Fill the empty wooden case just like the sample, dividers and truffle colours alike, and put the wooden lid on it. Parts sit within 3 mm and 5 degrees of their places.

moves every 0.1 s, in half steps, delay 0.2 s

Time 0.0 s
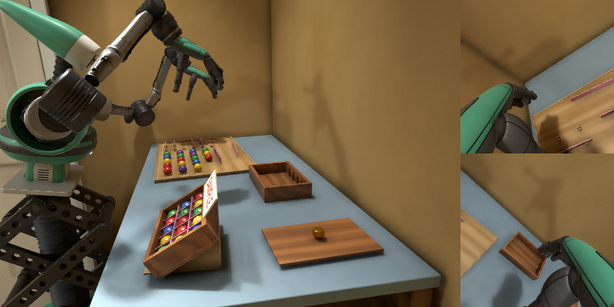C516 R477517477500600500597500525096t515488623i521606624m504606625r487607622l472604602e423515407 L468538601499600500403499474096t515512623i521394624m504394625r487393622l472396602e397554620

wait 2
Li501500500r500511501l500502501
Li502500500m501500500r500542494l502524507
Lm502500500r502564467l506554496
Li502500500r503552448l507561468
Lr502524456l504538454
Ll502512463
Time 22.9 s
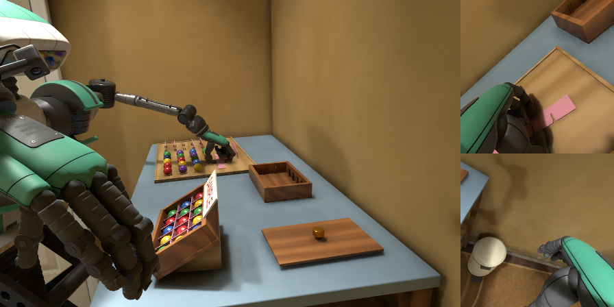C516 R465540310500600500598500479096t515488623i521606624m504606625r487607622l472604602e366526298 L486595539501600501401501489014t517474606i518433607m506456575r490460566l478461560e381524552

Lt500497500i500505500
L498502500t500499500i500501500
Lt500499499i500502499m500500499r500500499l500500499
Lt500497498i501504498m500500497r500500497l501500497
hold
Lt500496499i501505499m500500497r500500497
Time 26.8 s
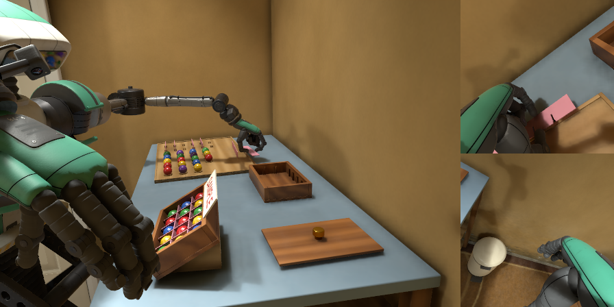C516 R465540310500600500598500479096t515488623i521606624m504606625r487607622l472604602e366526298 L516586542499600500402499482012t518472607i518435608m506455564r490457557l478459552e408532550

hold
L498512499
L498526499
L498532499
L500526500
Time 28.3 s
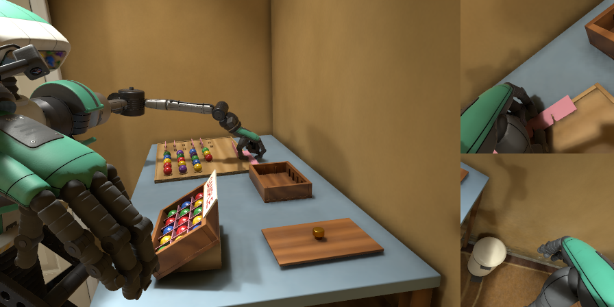C516 R465540310500600500598500479096t515488623i521606624m504606625r487607622l472604602e366526298 L515594542499600500402499482012t518472607i518435608m506455564r490457557l478459552e408533549

Li500504499
Lt500499499i500502499
Lt500501500i500499500
hold
Lt500503500i500498500
Lt499505500i499494500m500501503r500500502l500500502
Lt499507501i499492500m500501506l500500503
Lt499505500i499494500m500500506r500503504l501502505
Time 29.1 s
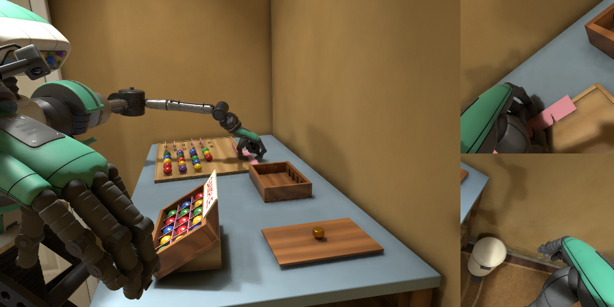C516 R465540310500600500598500479096t515488623i521606624m504606625r487607622l472604602e366526298 L515594542499600500402499482016t517475607i518433608m506456565r490457558l478459552e408533549

Lm500500506r500502504l500501503
Lm500500504r500501503
Lm500500503r500500502l500500502
Lm500500502r500500502
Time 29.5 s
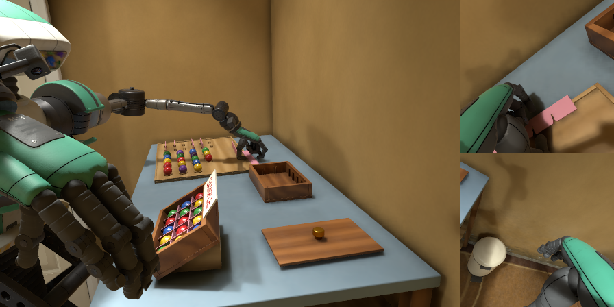C516 R465540310500600500598500479096t515488623i521606624m504606625r487607622l472604602e366526298 L515594542499600500402499482024t516480607i517427608m506456572r490460562l478460557e408533549

Lr500500502
Lr500500502
Lr500500502l501501501
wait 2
L500494500
L500486500
L500468500
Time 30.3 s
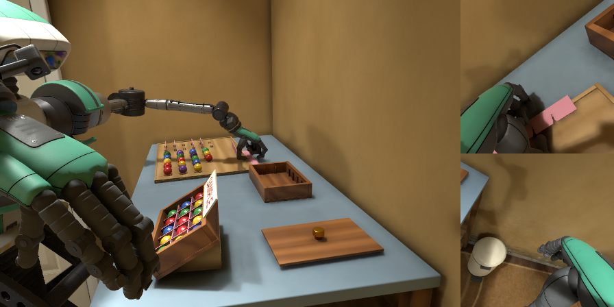C516 R465540310500600500598500479096t515488623i521606624m504606625r487607622l472604602e366526298 L515594542499600500402499482024t516480607i517427608m506456574r490460566l479461559e408533549

L498454500
L498450500
L498454500
L500468500
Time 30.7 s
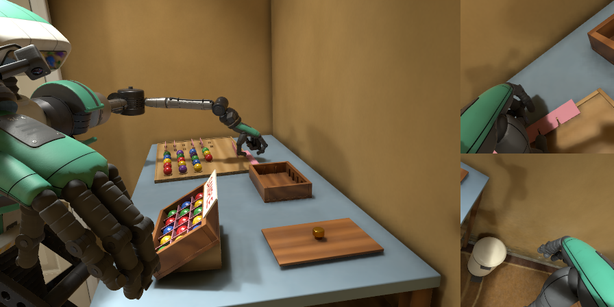C516 R465540310500600500598500479096t515488623i521606624m504606625r487607622l472604602e366526298 L515587543500600500402499482024t516480607i517427608m506456574r490460566l479461559e407532550

hold
hold
hold
Li500499501
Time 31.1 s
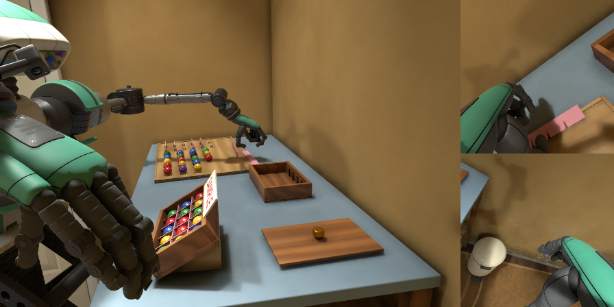C516 R465540310500600500598500479096t515488623i521606624m504606625r487607622l472604602e366526298 L515582543499600500402499482024t516480607i517427608m506456574r490460566l479461559e407532550

Lt501503506i500494508m500500508
Lt503513515i501483516m499493528
Lt501524517i504474515m499466546
Lt498527510i504475507m500443541
Lt497519502i504489502m501445522
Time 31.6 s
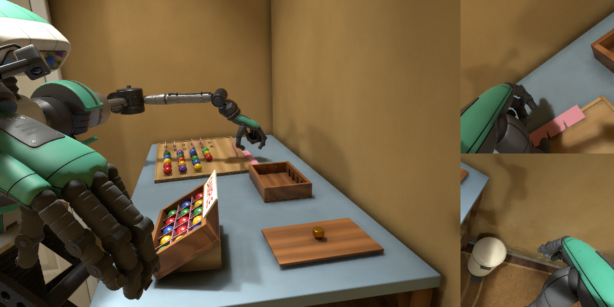C516 R465540310500600500598500479096t515488623i521606624m504606625r487607622l472604602e366526298 L515582543499600500402499482049t519492621i518408624m505449604r490460566l479461559e407532550

Li504495499m501470503
Lt499504499m501488499
hold
hold
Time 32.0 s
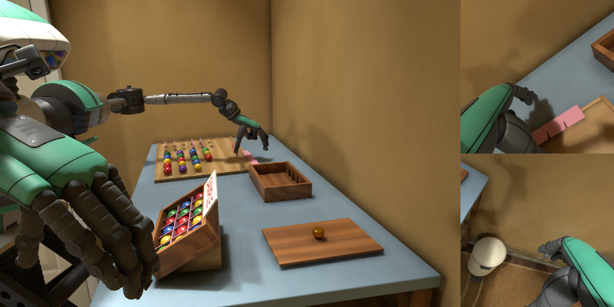C516 R465540310500600500598500479096t515488623i521606624m504606625r487607622l472604602e366526298 L515582542499600500402499482096t516511623i523395624m506397625r490460566l479461559e407532550

L501500504499500504500t500496501i500508501m500507500
L502500508498500511500t500490501i500514501m500512500
L502500508497498513500t500488501i500515501m500512500
L500502508499498513500t500487500i500512500m500512500
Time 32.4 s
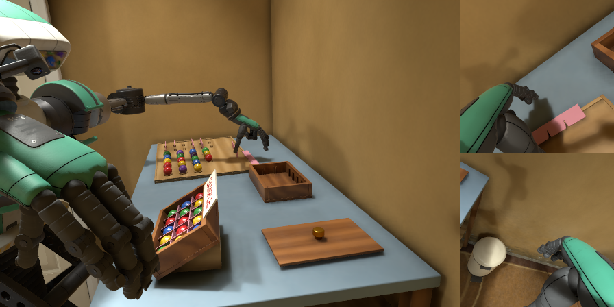C516 R465540310500600500598500479096t515488623i521606624m504606625r487607622l472604602e366526298 L515582543496600499402496482092t515508624i523402625m507401625r490460566l479461559e409532549

L500502508499500513500t500488500i500512500m500512500
L500502510497500513500t500487500i500512500m500512500
L500502508497500513500t500487500i500512500m500512500
L500502508497500513500t500488500i500512500m500512500
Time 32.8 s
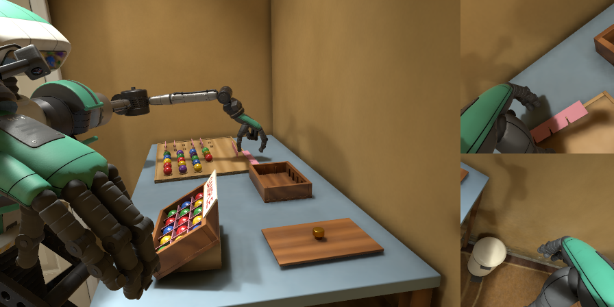C516 R465540310500600500598500479096t515488623i521606624m504606625r487607622l472604602e366526298 L515582545487599497403487482060t515492624i523418625m506416625r490460566l479461559e413533548

L500502508499500513500t500490500i500512500m500512500
L500502510499500513500t500490500i500510500m500512500
L500504510499500513500t500491500m500505500
L500504508497500513500t500492500i500503500m500505500
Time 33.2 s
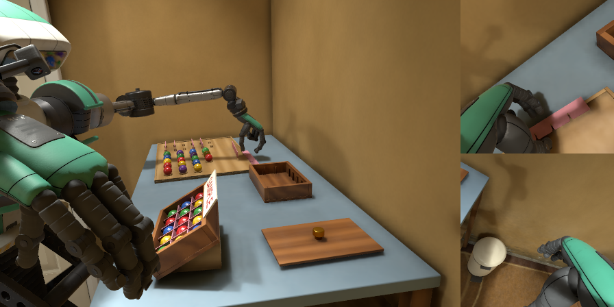C516 R465540310500600500598500479096t515488623i521606624m504606625r487607622l472604602e366526298 L515583547478597495404478482032t515479624i524433626m506431625r490460566l479461559e417535546

L500504508497498513500t500498499i500503499m500502499
L499504506499500513500t499500500i500501500m500502500
L501506506499500513500t500499500i500501500
L501508506499500513500t500494499i500502499m500502499r500500499l500500499
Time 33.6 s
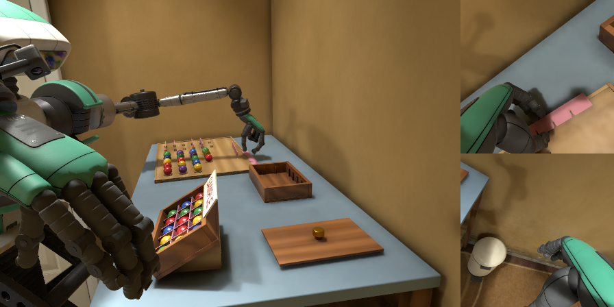C516 R465540310500600500598500479096t515488623i521606624m504606625r487607622l472604602e366526298 L514584548469595493407469482022t515473624i524437625m506435625r490460566l479461559e422536543

L501508504497500513500t500497500i500499500m500501500r500500501l500500501
L501508504499500513500t500497500i500501500m500502500r500500499l500499500
L500504502t500501501i500498501m500500501r500500501l500500501
hold
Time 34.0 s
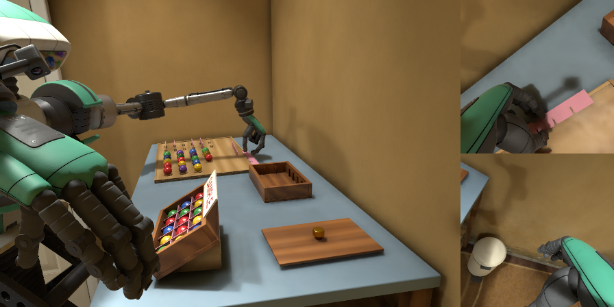C516 R465540310500600500598500479096t515488623i521606624m504606625r487607622l472604602e366526298 L514586549461592492410460482018t515469624i524437625m506437625r490460566l479461560e428536539

L498500500500500500500m500499500
hold
L500500500
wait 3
L500500498
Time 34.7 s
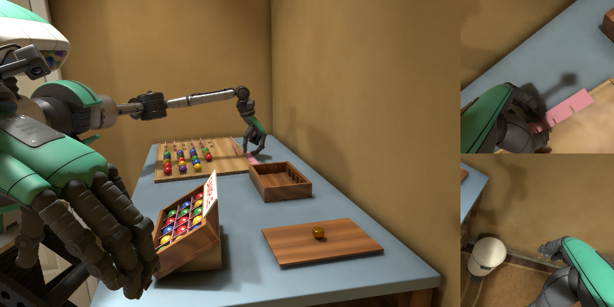C516 R465540310500600500598500479096t515488623i521606624m504606625r487607622l472604602e366526298 L514586549460591492411459482019t515470625i523436626m506436625r490460566l479461560e429536539

L500506498
L498510499
L498510499
L500508500
L500508500
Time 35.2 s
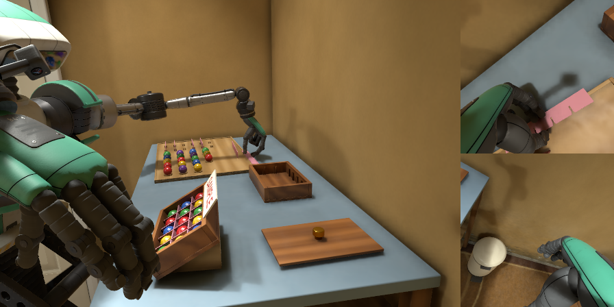C516 R465540310500600500598500479096t515488623i521606624m504606625r487607622l472604602e366526298 L514587549460591492411459482019t515470625i523436626m506436625r490460566l479461560e428537539

L502510500
L502508501
L502508501
L502508501
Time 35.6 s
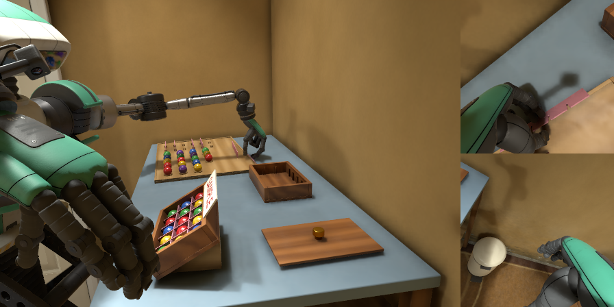C516 R465540310500600500598500479096t515488623i521606624m504606625r487607622l472604602e366526298 L515589549460591492410459482019t515470625i523436626m506437625r490460566l479461560e429537539

L500500500m500499501
hold
L498496500
hold
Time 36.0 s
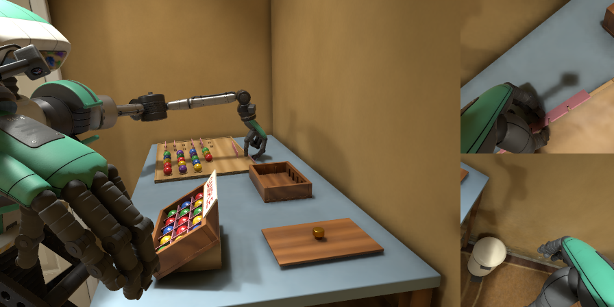C516 R465540310500600500598500479096t515488623i521606624m504606625r487607622l472604602e366526298 L515589549460591492411459482019t515470625i523436626m506436625r490460566l479461560e429538538

hold
hold
Lt500498500i500502500m500502500
Lt500494500i500506500m500506500
L500498500
